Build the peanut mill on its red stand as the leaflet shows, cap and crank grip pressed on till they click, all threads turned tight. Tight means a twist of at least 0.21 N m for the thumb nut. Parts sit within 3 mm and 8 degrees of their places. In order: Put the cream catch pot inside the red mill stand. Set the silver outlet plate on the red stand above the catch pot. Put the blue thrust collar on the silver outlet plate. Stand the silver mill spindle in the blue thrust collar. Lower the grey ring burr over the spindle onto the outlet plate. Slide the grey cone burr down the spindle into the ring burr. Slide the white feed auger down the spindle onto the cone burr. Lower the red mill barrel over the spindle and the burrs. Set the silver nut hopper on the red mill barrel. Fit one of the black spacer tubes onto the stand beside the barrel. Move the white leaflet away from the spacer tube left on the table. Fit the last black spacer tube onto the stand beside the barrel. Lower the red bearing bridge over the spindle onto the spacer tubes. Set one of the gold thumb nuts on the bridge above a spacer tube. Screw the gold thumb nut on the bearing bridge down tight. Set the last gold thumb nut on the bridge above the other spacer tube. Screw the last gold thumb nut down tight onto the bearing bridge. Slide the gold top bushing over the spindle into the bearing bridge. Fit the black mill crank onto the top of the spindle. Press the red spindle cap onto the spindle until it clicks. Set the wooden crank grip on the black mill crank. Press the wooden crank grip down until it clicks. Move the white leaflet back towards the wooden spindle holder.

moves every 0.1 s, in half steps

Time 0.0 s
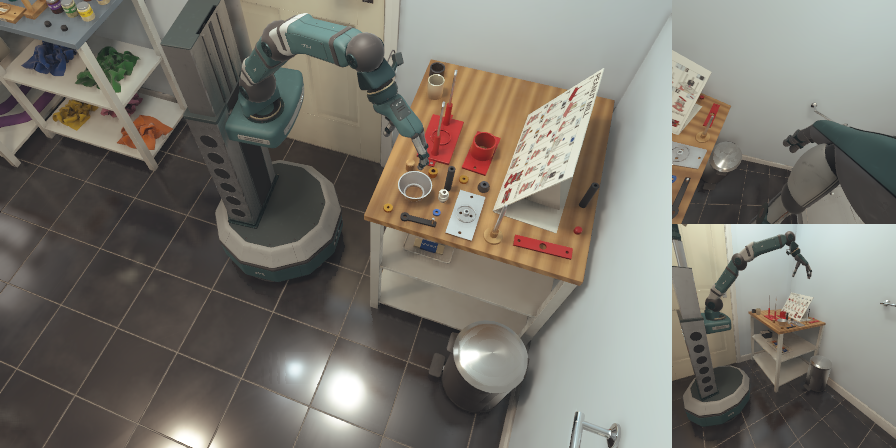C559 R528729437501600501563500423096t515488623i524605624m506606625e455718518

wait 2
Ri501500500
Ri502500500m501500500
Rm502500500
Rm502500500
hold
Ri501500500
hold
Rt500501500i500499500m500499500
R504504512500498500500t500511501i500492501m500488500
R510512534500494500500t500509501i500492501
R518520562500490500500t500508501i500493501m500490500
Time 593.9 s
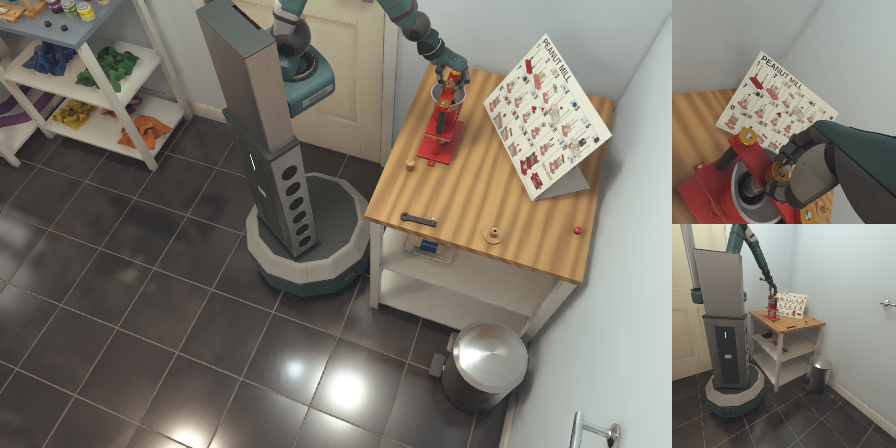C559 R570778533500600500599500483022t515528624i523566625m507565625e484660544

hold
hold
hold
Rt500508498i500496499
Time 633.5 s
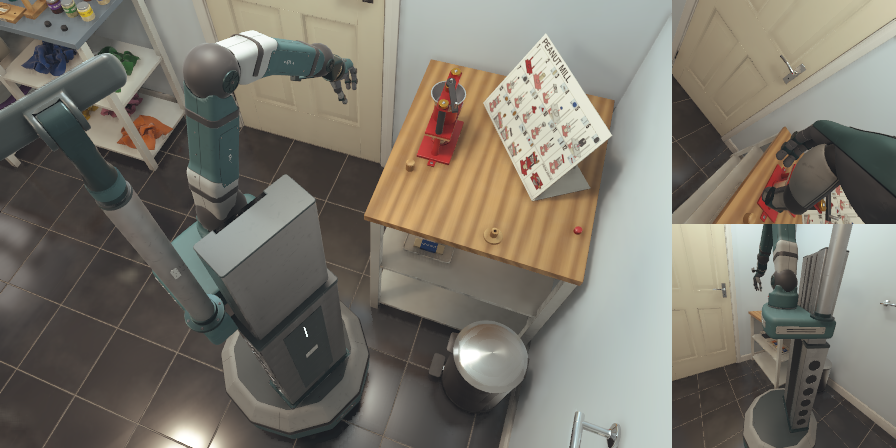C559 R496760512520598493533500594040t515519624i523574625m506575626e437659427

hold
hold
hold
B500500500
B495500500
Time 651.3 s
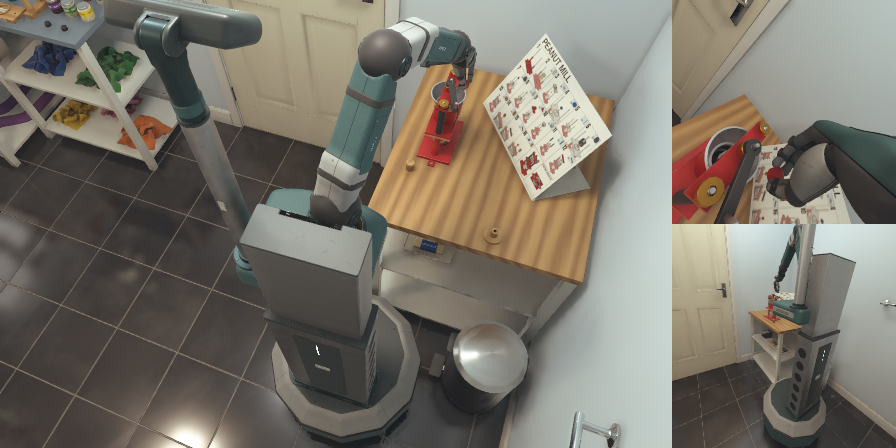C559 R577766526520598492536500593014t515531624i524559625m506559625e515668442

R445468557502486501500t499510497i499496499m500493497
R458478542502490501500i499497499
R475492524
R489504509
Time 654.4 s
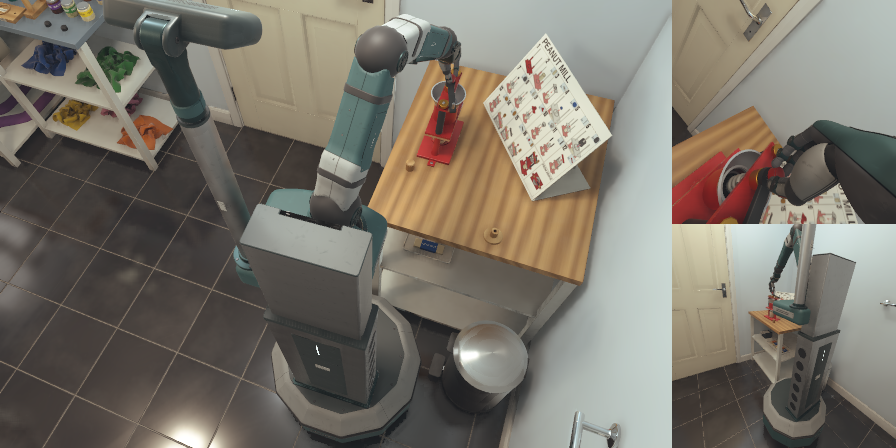C559 R570770533520598494531500595010t516533624i524557624m505559625e514669446

R500514500t502526490i497489496m501482491
R500516500t501525490i497490496m499483491
R498518499t501528488i497489496m497482491
R498522499t502533485i497487495m496481490
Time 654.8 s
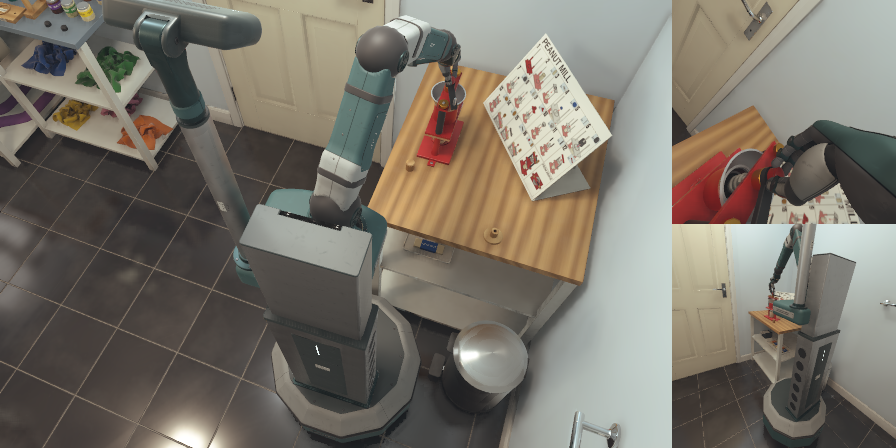C559 R570771533520598494531499595011t516532624i524557624m504559625e514670447

Rt503536483i497486494m501480489
Rt504537482i496485493m502480489
Rt502537482
R498518499i496484493
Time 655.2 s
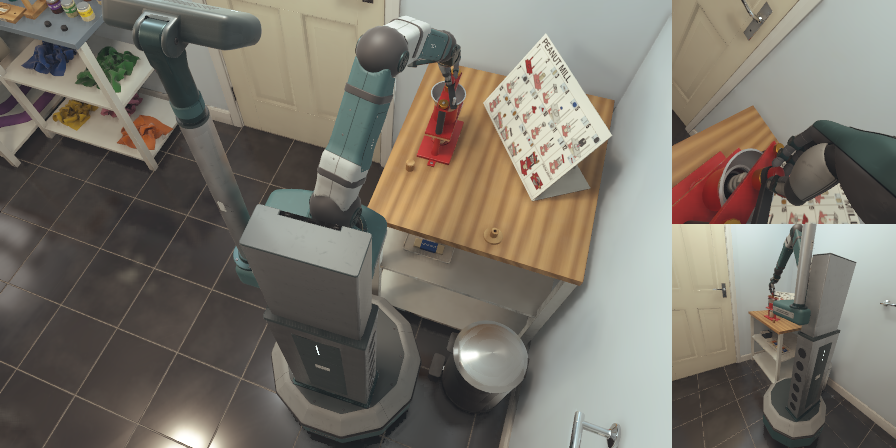C559 R571772533521598495531498595011t517532624i523558625m505558624e514670447

hold
R497514500t500533485i498485494m499483491
R497504500t499529487i498487495m499485492
R497494500t498526489i498489496m500486493
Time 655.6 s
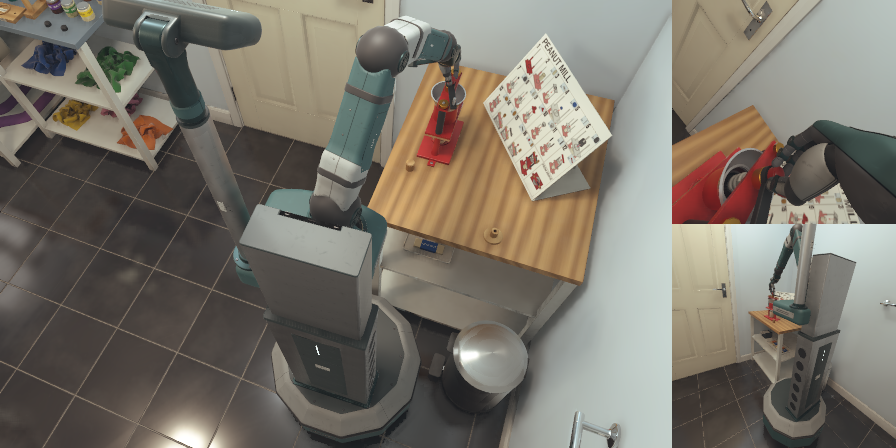C559 R571771533520598494531499595011t516532624i524558624m504558624e514670447

R497484500t499524491
R497480500t499522492i498491497m500486494
Rt499521492m499486494
Ri498492497
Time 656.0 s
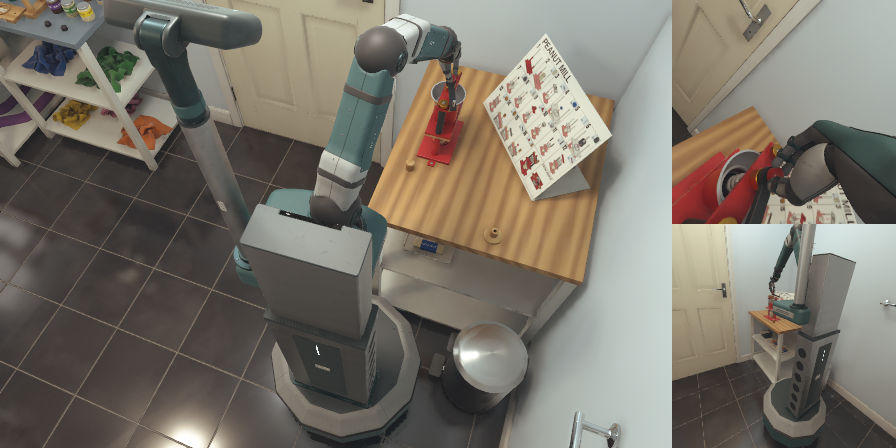C559 R570769533520598494531500595012t515532624i524558625m506559625e513669446

Rt499520492
Rt499520493i498493497
hold
Rt500519494m499487494
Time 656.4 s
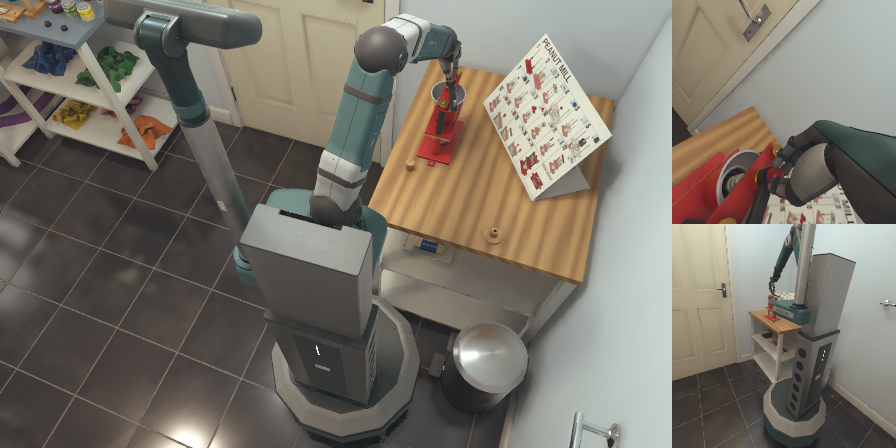C559 R570769533520598494531500595012t515531624i524557625m507559625e514669446

R500504500t500520493
R501512498
R501516498
hold
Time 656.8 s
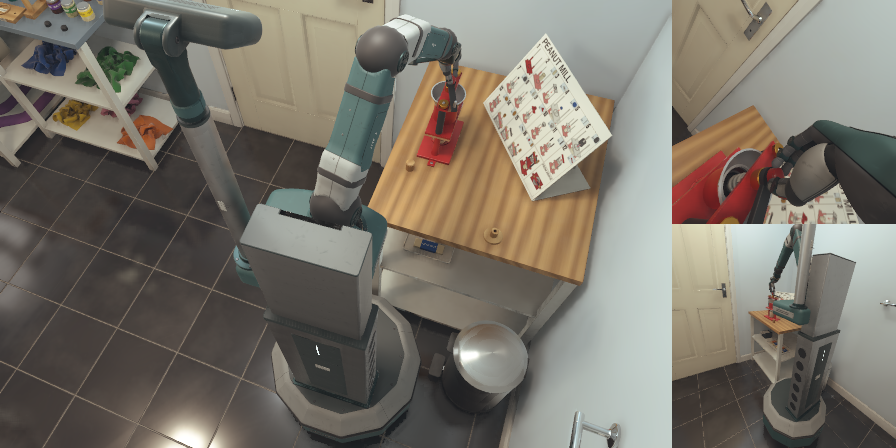C559 R571771533520598494531500595012t515532624i524557625m506559625e514670447

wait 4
R498502499
hold
hold
R500502500
hold
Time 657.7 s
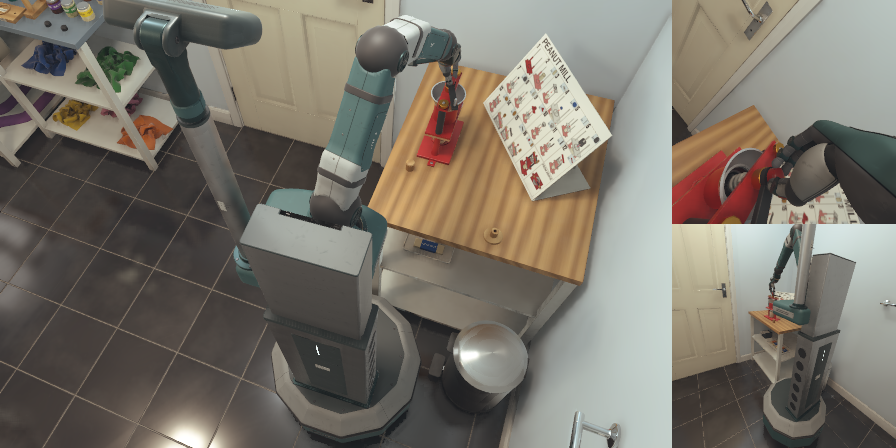C559 R570771533520598494531500595012t515532624i524557624m506559625e514670447

Rt500514496i499495499m500490496
Rt500505499i500498500m500496499
Rt500499500i500501500m500501500
Rt500497500i500503500m500503500
Rt499495500i500505500m500505500
Rt499490500i500512500m500512500
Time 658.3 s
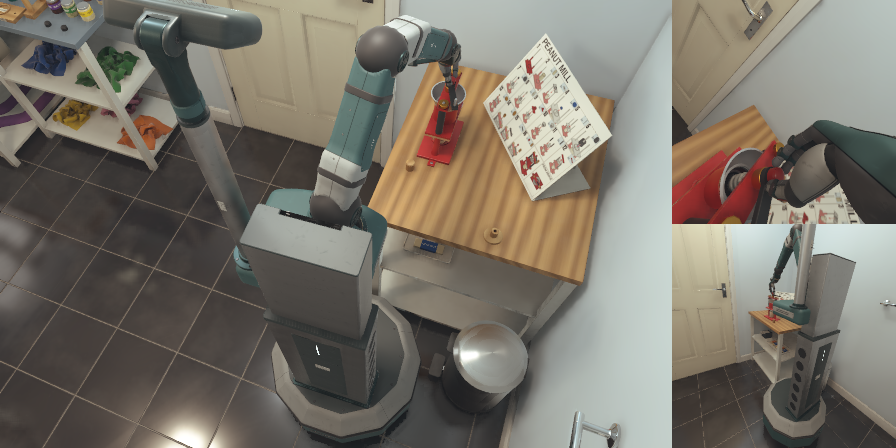C559 R570771533520598494531500595019t515528624i524561625m506562625e514670447

Rt500493500i500512500m500512500
Rt500497500i499508500m500507500
Ri500502500m500501500
hold
R500498500
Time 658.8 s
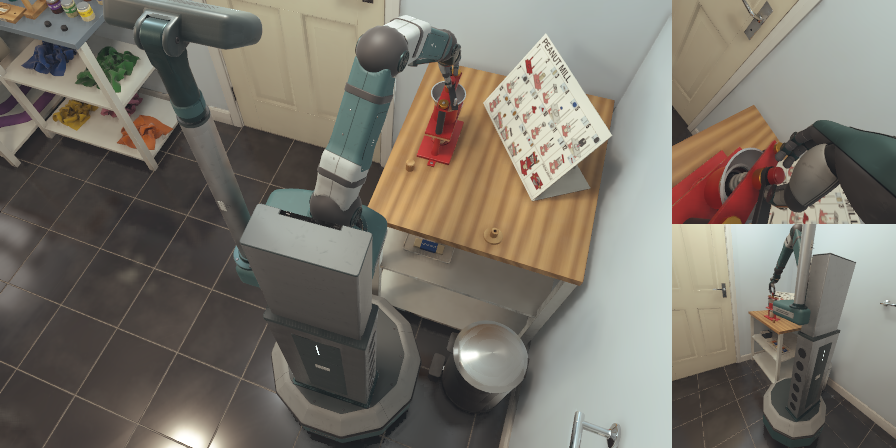C559 R570771533520598494531500595035t515522624i524571625m506572625e514670447

R500486500
R500472500
R500466500
R500468500
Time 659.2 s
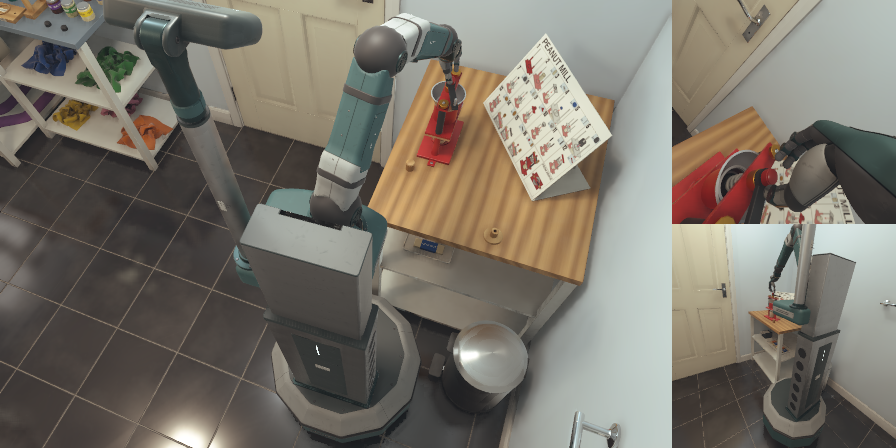C559 R570767533520598494531500595034t515522624i524571625m506572625e513668445

R500480500
hold
hold
hold
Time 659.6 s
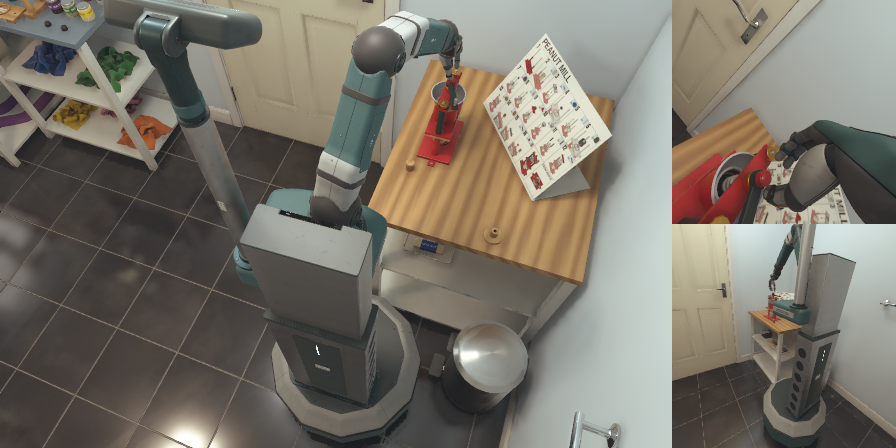C559 R570764533520598494531500595034t515522624i524571625m506572625e512668444

R486498485t500494500i499506500m500506500
R469498468500498500500
R451498448i500505500
R439506437500496500500m500501500
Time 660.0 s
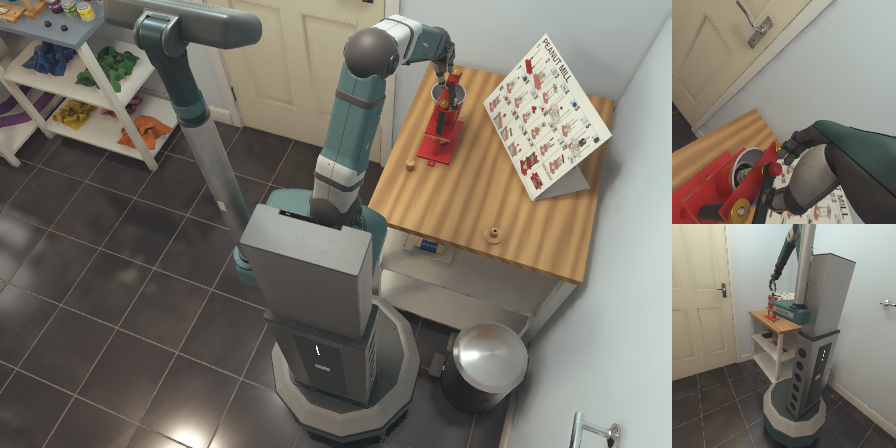C559 R563764526520598494530499595045t515517624i524577625m506577625e509664439

R437524433499496502500
R437544436497496500500
R443562442499496502500
R448574449499496502500
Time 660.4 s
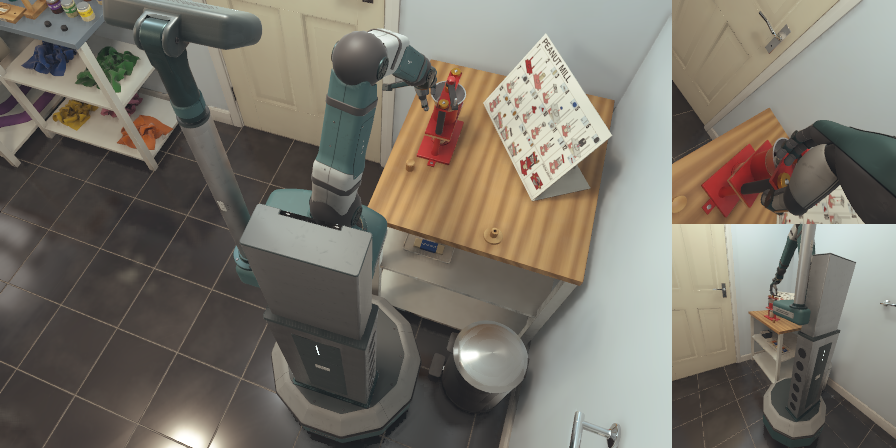C559 R551774513520598495527499596046t515516624i524577625m506577625e503661433

R457582457499496502500
R464590465
R472596473
R479600481500498500500
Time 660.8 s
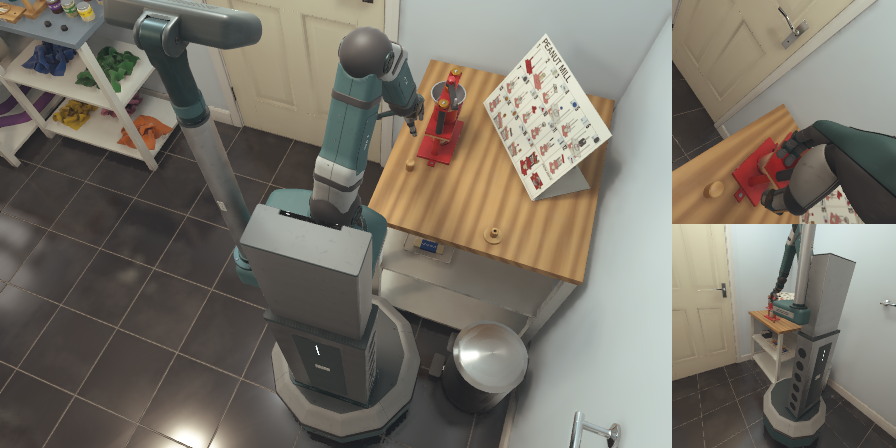C559 R545790507520598495526500597046t515516624i524577625m506577625e506664439

R486604488
R493602493
R497598498
R498592499
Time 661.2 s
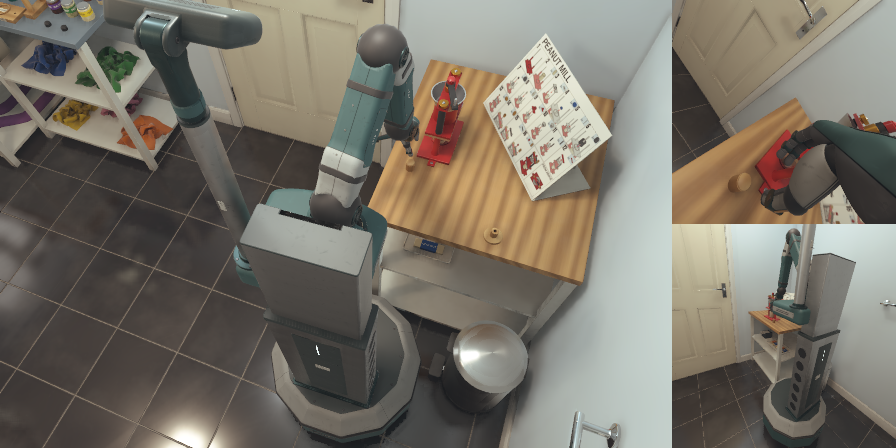C559 R543813505520598495525500597046t515516624i524577625m506577625e515675454

R498576499
R498558499
R500534500
R500518500
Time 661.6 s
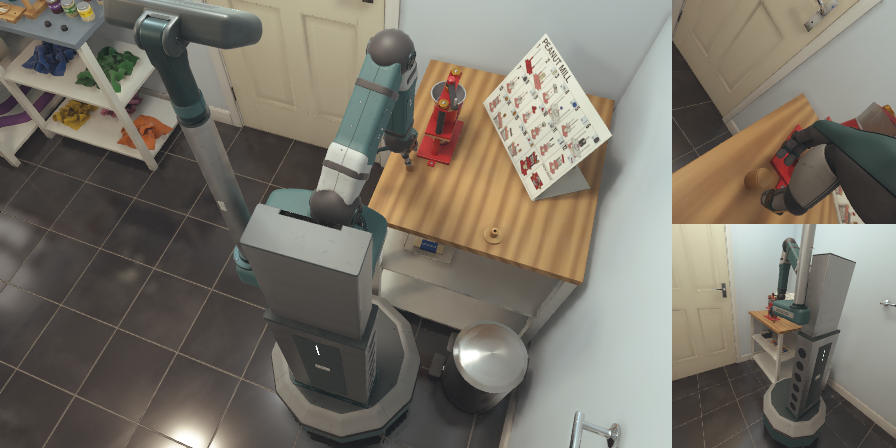C559 R543824505520598495525500597046t515516624i524577625m506577625e520685463

R500508500
R500506500
hold
hold
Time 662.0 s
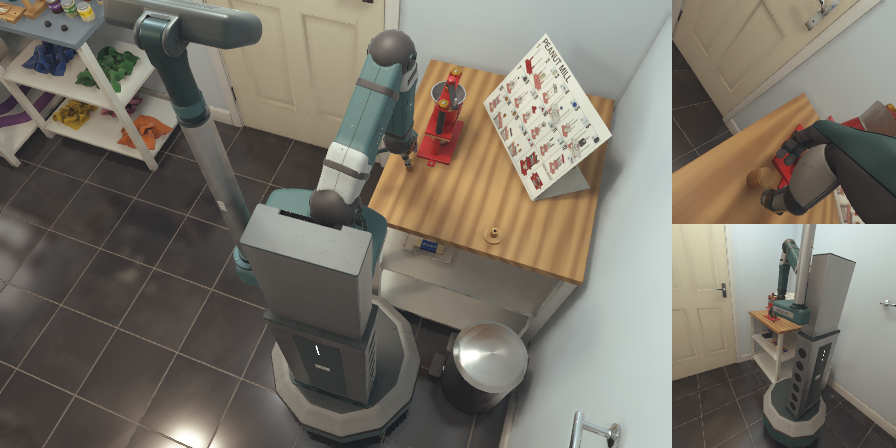C559 R543825505520598495525500597046t515516624i524577625m506577625e520686464

hold
hold
R500518500
R500534500
R502544501
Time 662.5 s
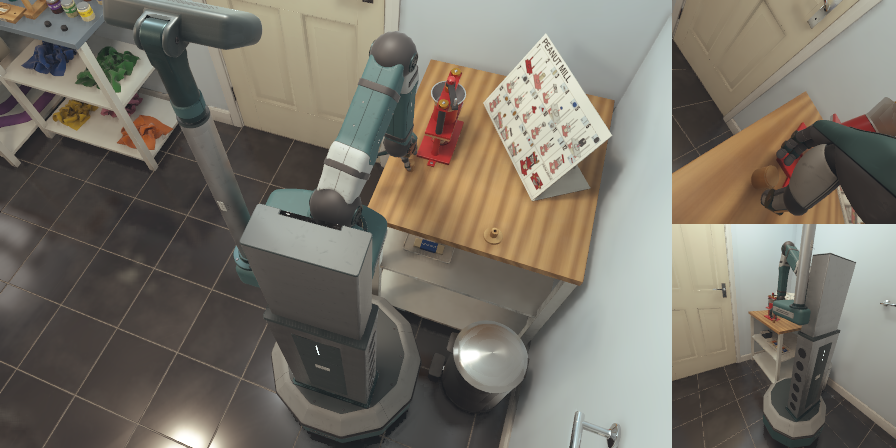C559 R543829505520598495525500597046t515516624i524577625m506577625e522689466

R502540501
R500524500
hold
hold
Rt500506500i500495500m500495500
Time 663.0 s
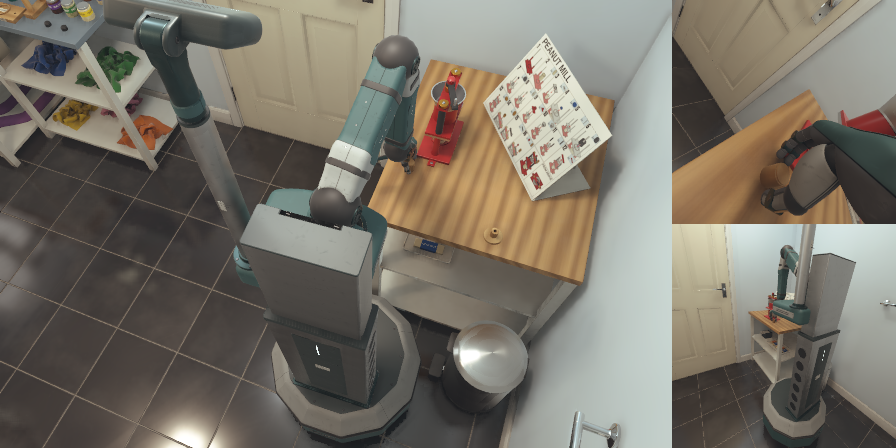C559 R543834505520598495525500597046t515516624i524577625m506577625e523694469

hold
Ri500495500m500495500
Rt500505500i500496500m500495500
Rt500504500i500496500m500495500
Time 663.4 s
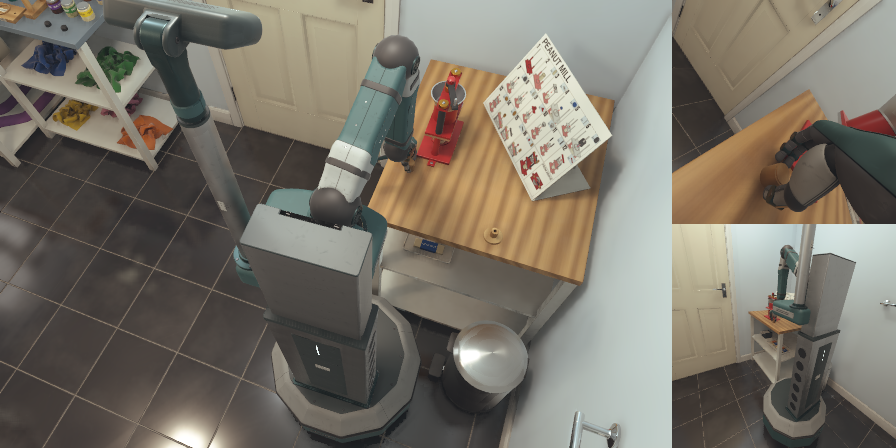C559 R543834505520598495525500597034t515522624i524571625m506571626e523694469

Rt500504500i500496500m500495500
Rt500504500i500496500m500494500
Rt500505500i500496500m500495500
Rt500505500i500496500m500494500
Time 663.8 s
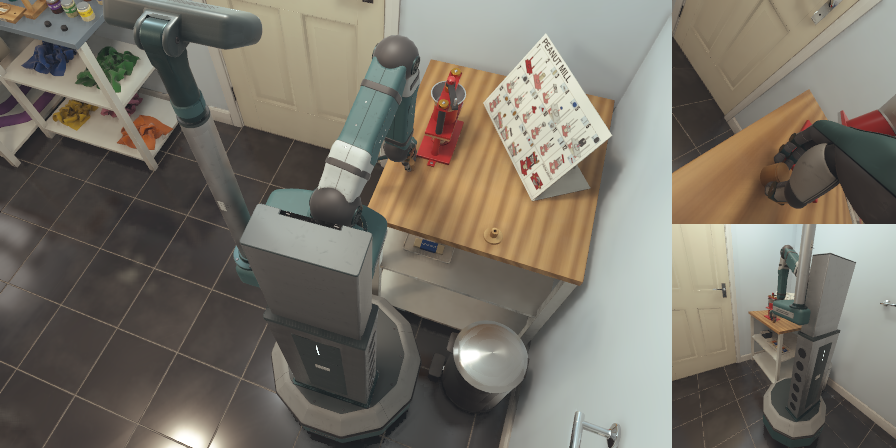C559 R543834505520598495525500597024t515527625i524566625m506565626e523694469

Rt500500499i500496500m500499499
Rt500499499i500498500m500500499
Rt501511497i499497499m500494498
Rt502522495i498493498m499490497
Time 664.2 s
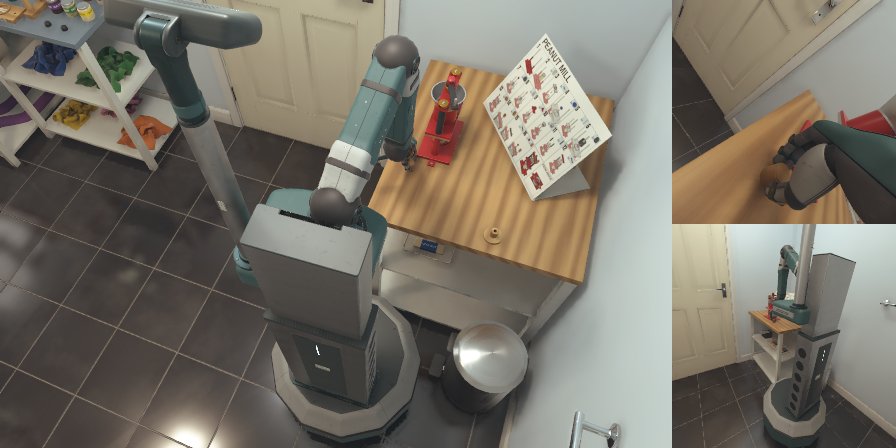C559 R543834505520598495525500597022t515527624i524564625m507564625e523694469

Rt502521495
Ri499492498m499490496
Ri499491497
Rt501517494
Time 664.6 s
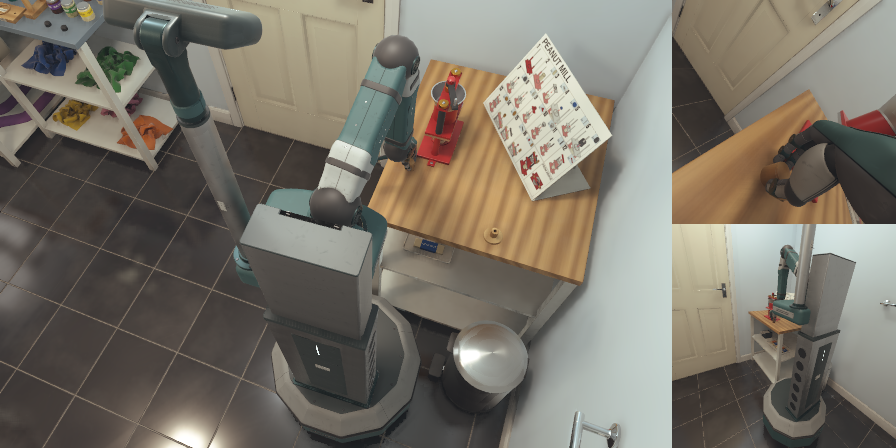C559 R543833505520598495525500597019t516530624i524564625m506564626e523694469

hold
hold
R501478498
R501452498
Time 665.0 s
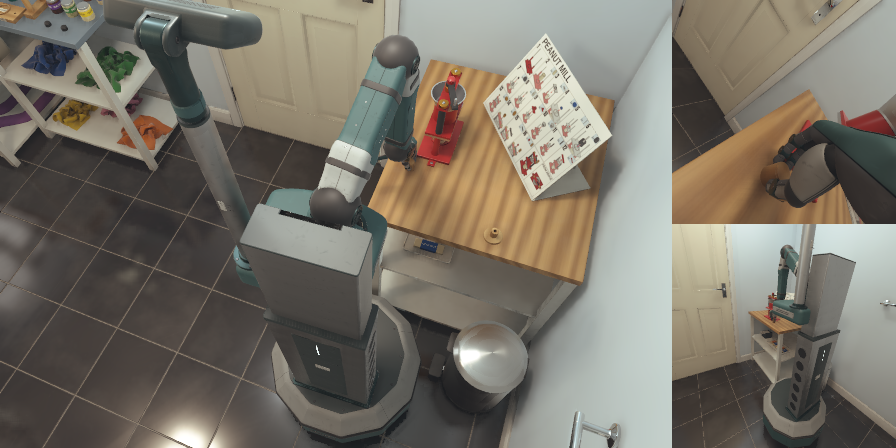C559 R543832505520598495525500597019t516529624i524564625m505563626e523693468

R500424500
R502406501
R506396502t500519494
R509392501t500521493i498490497m500488495
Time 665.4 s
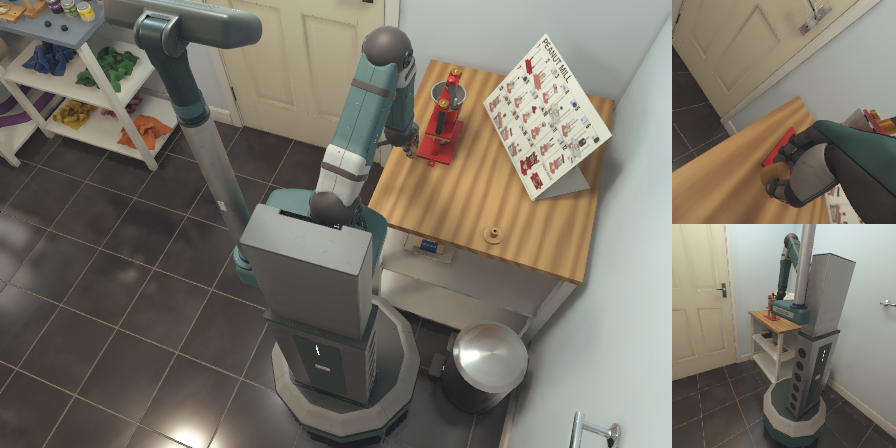C559 R543814505520598495525500597019t516530624i524564625m505563626e517678457

R510392503499502502500t500524492i498489496m500487494
R513392502499504502500t501525491
R519392504
R525392506500504500500
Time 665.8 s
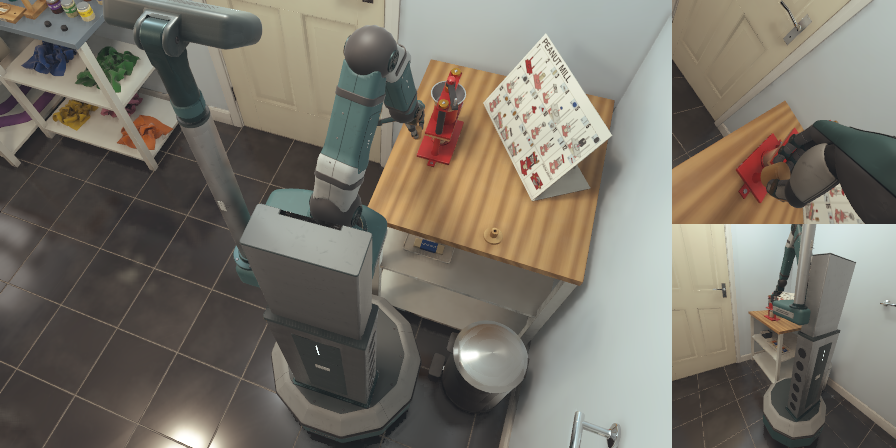C559 R546792505520598494527500596019t515530624i524563625m506563625e508665440

R531394508500506500500
R540400509500506500500t501522493i499490497m500488495
R552406513500508500500t501517495i499493498m500490496
R563414515500510500500
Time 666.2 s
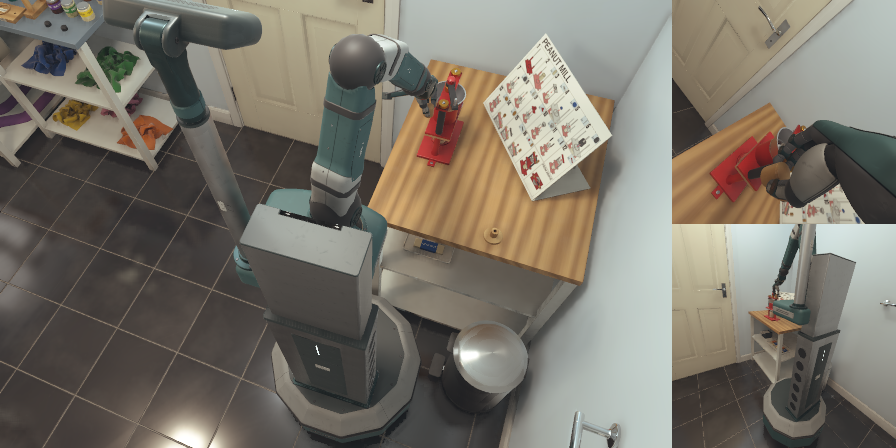C559 R554771507520598494531500595019t515529624i524563625m506563626e502659428

R572424516500512500500
R576434517500510500500t501520493i498492497m500489495
R566450515500508500500t501519494i498492498m500490496
R549464510500506500500t501522493i498491497m500489495
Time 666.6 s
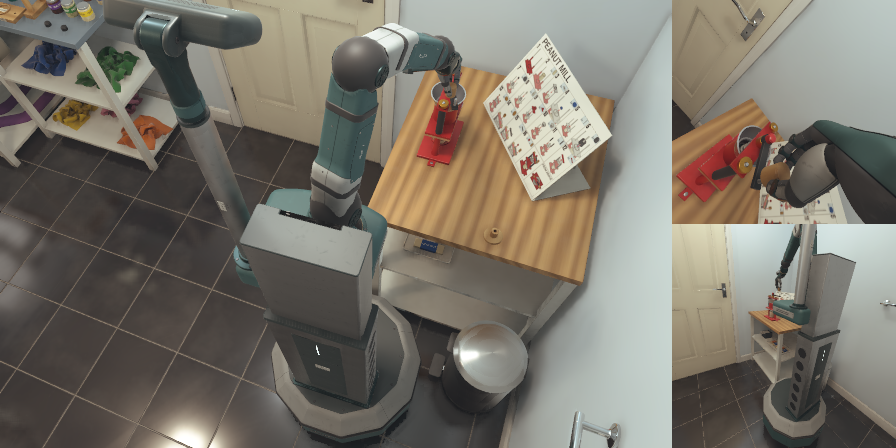C559 R567757511519598492538500592019t515529624i524564625m506563625e504659427

R527484504500504500500t501524492i498489497m500487495
R512500501t500517495i499492498m500490496
R504508498
R501508498
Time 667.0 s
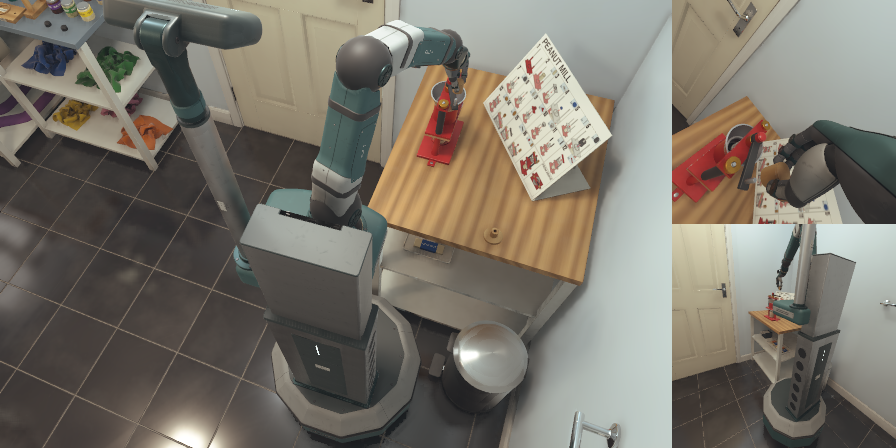C559 R571756512519598492540500592019t515529624i524564625m506563626e505660428

hold
hold
hold
R498514499502502501500
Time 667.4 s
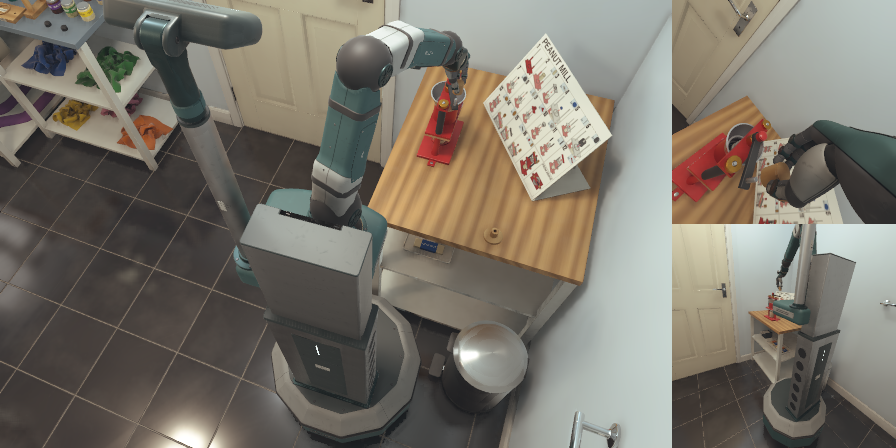C559 R571757512519598492540500592019t515529624i524564625m506563626e505660429

R497528498503504502500
R500532497503504502500
R500528497
R498524499
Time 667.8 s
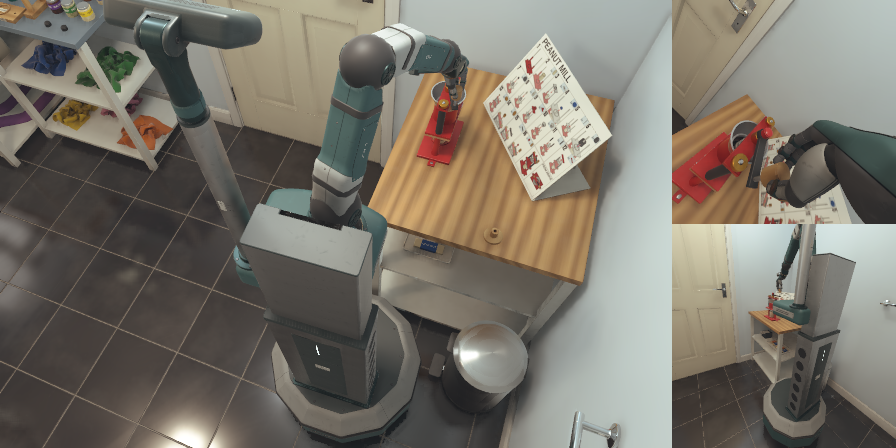C559 R571762511518598493542499591019t515529624i524563625m506563626e507661430

R500518500
R500510500
hold
R500500500
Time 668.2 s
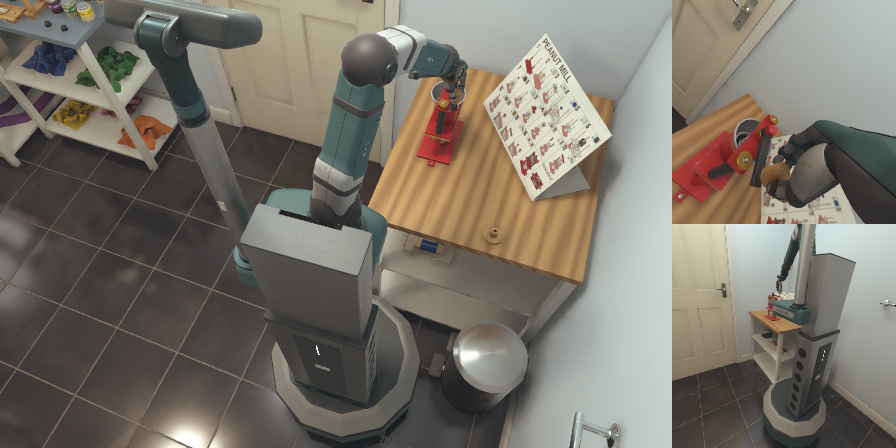C559 R570765511518598493542499591019t515529624i524563625m506563626e507661431

hold
hold
hold
R483500503500498500500
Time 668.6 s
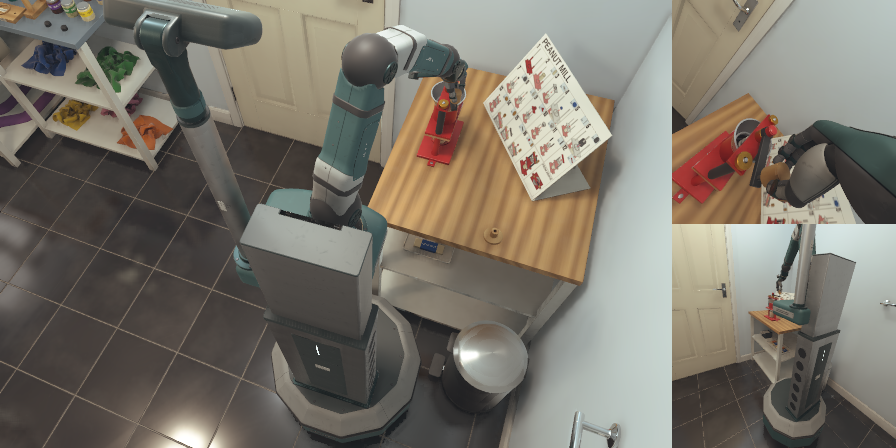C559 R570765511518598493542499591019t514529624i524563625m506563626e507661431

R468500507500494500500
R460500511500492500500t502518495
R463498511500492500500
R475498507
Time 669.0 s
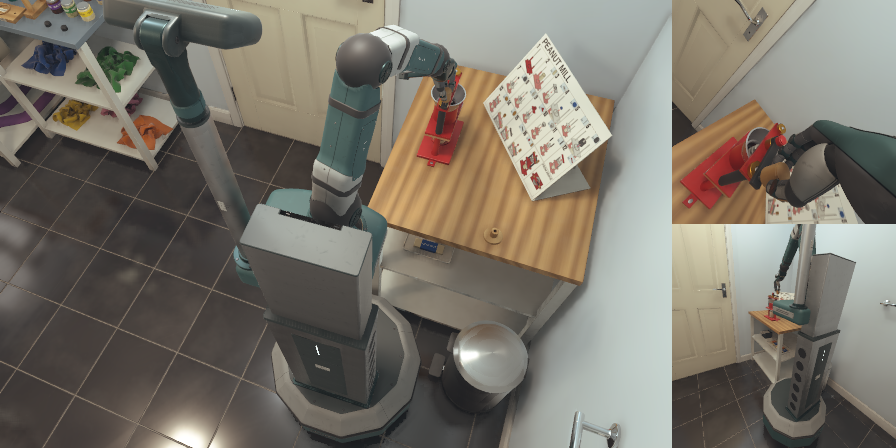C559 R563765513518598494537499593019t515529624i524564625m506563626e505660431

hold
hold
hold
R499508502t500513496i499494498m500492497
R500516500t500510498i499496499m500494498
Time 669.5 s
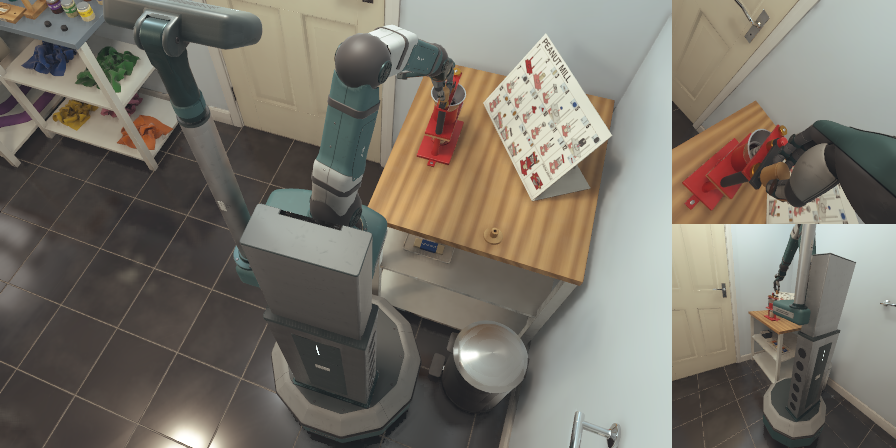C559 R562765513518598494537499593019t515529624i524564625m506563626e505660431

R500522500t500508498i499497499m500495498
R500520500t500505499i499498500m500497499
R498512499t500502500i500499500m500499500
Rt500499500i500501500m500501500
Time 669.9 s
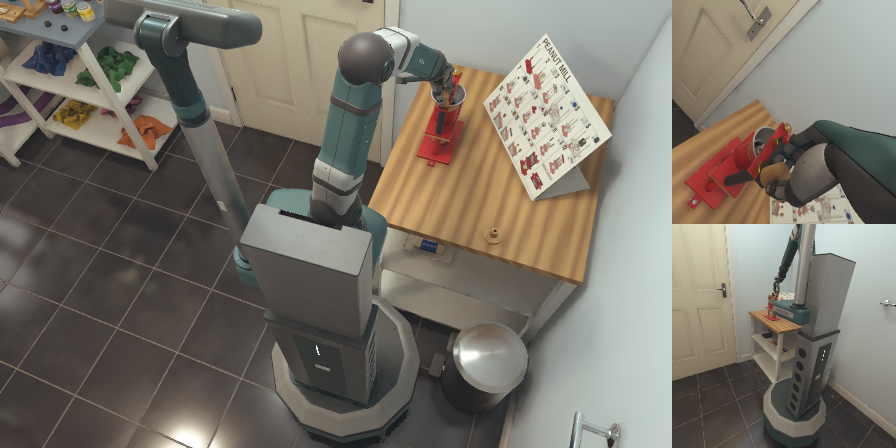C559 R562769513518598494537499593021t515528625i524564625m506564626e506661432

Rt500498500i500503500m500503500
Rt500496500i500505500m500505500
Rt500492499i500509499m500510499
Rt500495500i500506500m500507500
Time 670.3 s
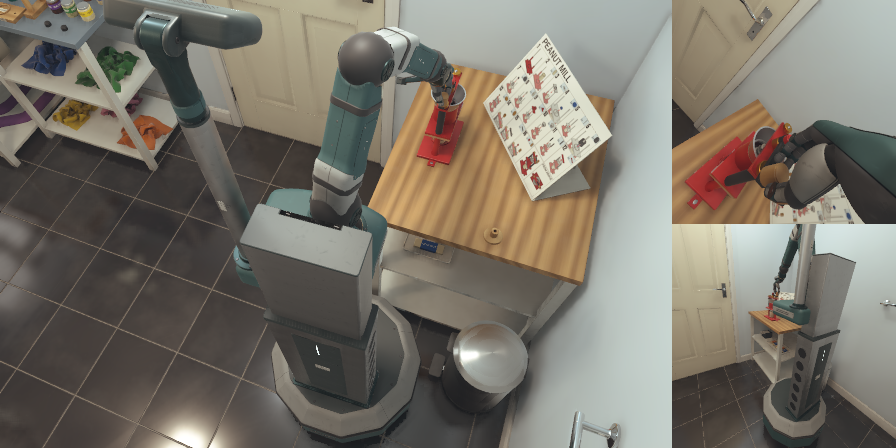C559 R562769513518598494537499593031t515523625i524570625m506570626e506661432

Ri500503500m500504499
hold
R500490500
R500478500
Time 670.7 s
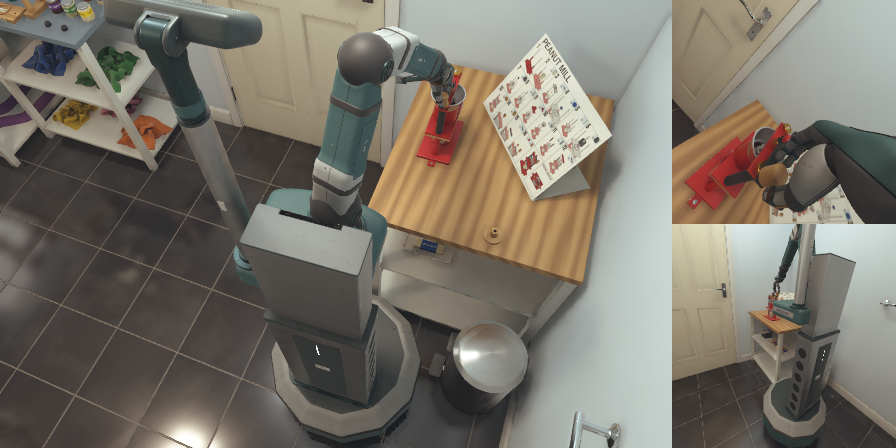C559 R562768513518598494537499593038t515521625i524573625m506573625e506661432

R500468500
R500466500
R500478500m500499500
R500492500
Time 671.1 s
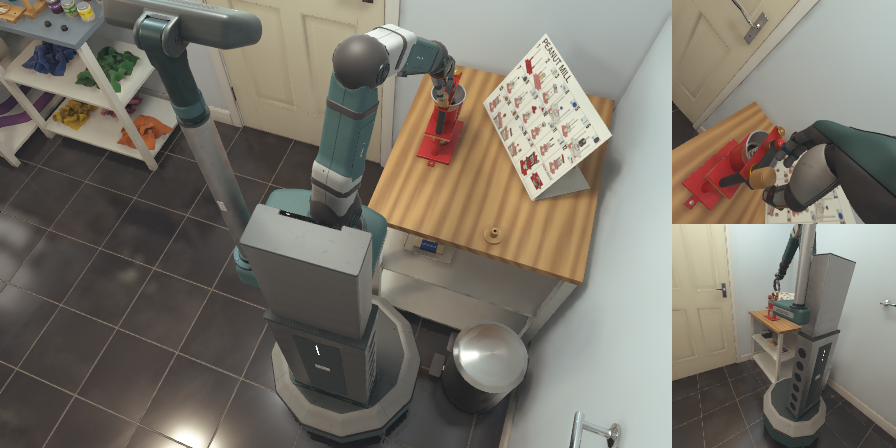C559 R562762513518598494537499593037t515521625i524573625m506573625e504660429

hold
hold
R501500498504510505500t500507499i500495500m500496500
R504498498506518512500
R504498498507526517500t500506500i500495500m500496500
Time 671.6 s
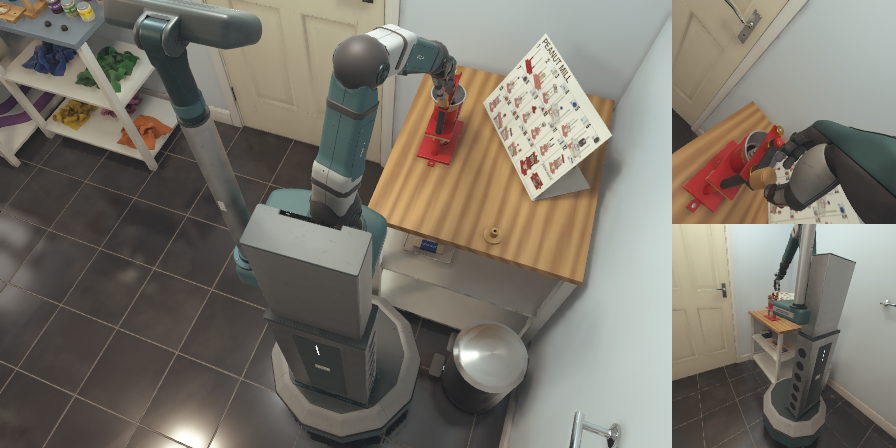C559 R562762513514599495543498590029t515525624i524569625m506570625e504660429

R504500498509528519500t500504500i500495500m500496500
R504500498508526516500m500496500
R502500497507522515500t500503499i500498500m500499500
Rt501511497i499495498m500495498
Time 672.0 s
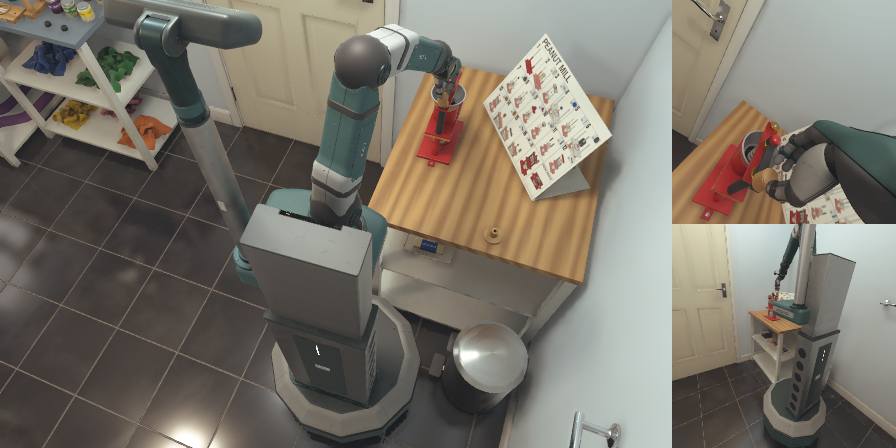C559 R562762513501600499558500581021t515529624i524565625m506566625e504660429

Rt500503500i500498500m500499500
R500500500500500500500t501507498i499496499m500496499
Rt500499501i500498501m500498501
Rt500500501i500497501m500497501
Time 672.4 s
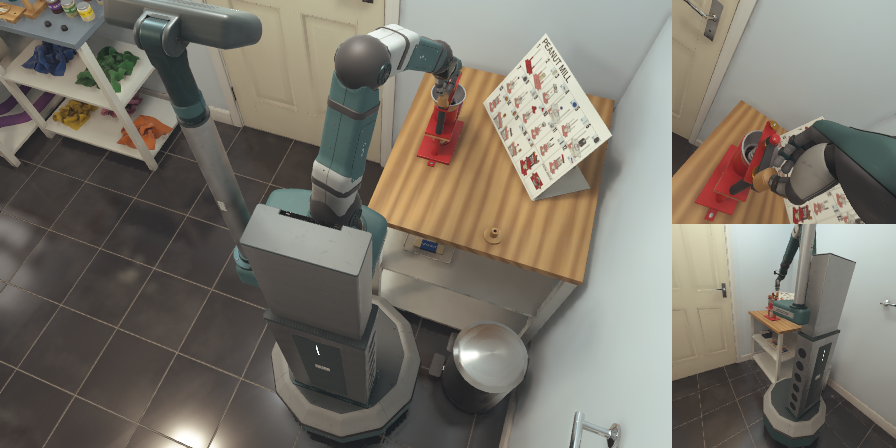C559 R562762513500600500560500580011t516536623i523561625m506562624e504660429

Ri501498501m500497501
Rt500501501i500495500m500496500
Rt500503501i500494500m500495500
Rt500504500i500494500m500495500
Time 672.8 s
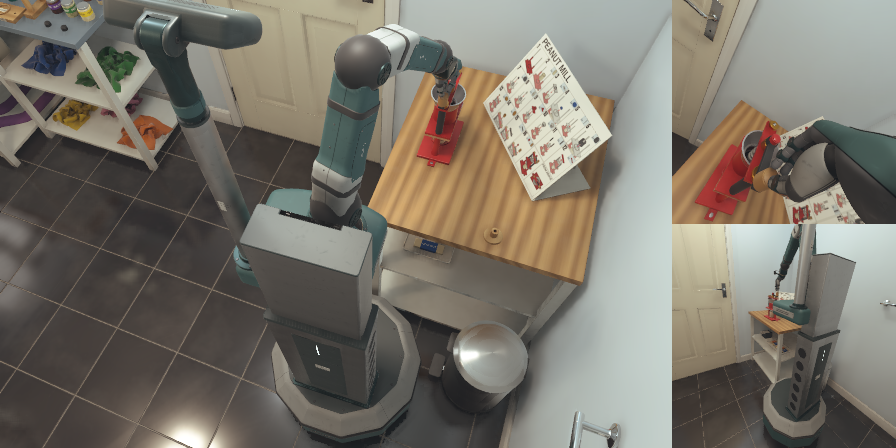C559 R562762513500600500560500580007t515535624i524556626m506558625e504660429

Rt500505500i500494500m500496500
Rt500505500m500495500
R501504498t500505500m500495500
R501512498t500506498i499496498m500497499
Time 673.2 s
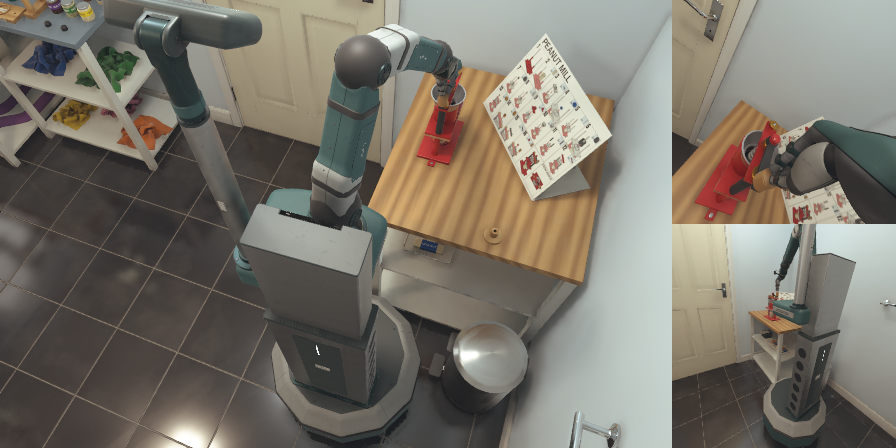C559 R562763513500600500560500580000t516541625i524551626m506552625e505660429

R500516497t502520491i497490495m499491495
R498518496t502524489i497488494m499490494
R497520493t502515494i498493497m500494497
R499524494t501506498i499497499m500498499
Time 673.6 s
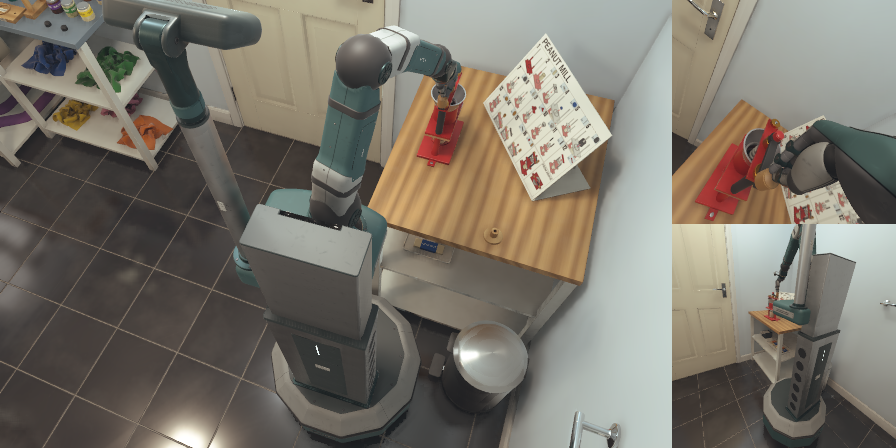C559 R562765512501600501560499580000t515545623i524548624m506550624e505660430

R500524497t501500500i499501501m500501501
R500524497t502514494i498494498m499494497
Rt504529485i496487494m499488493
Rt506538478i495483491m498484490
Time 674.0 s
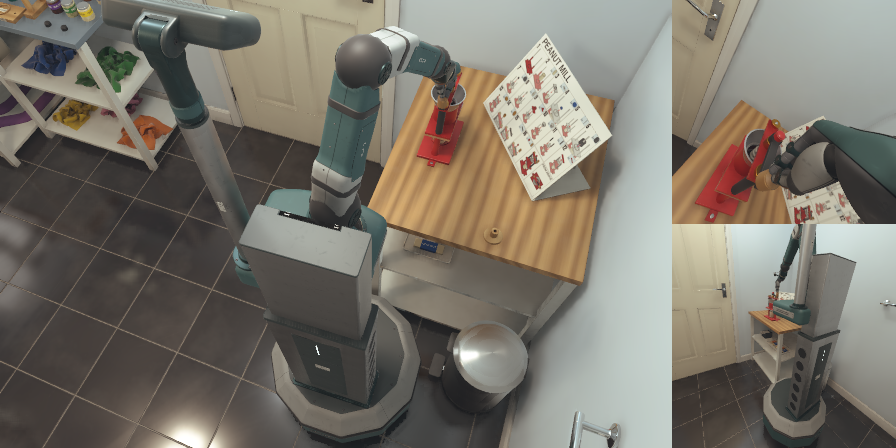C559 R562765512501600501560498580000t514544623i523548625m505549624e505660430

Rt506536479m499485490
R503520495i497482490
R502510497
R503500500t506532480i495484491m499486491
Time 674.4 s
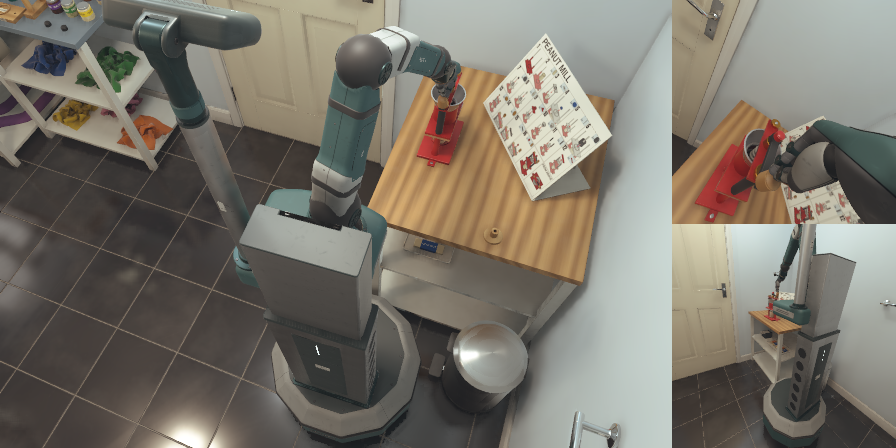C559 R562765512501600501560499580000t514547622i523548625m506549624e505660430

R503490500
R503482500t505530482i495484492
R502484501t503515491i497495497m500496496
Rt501489501i501513502m501514501
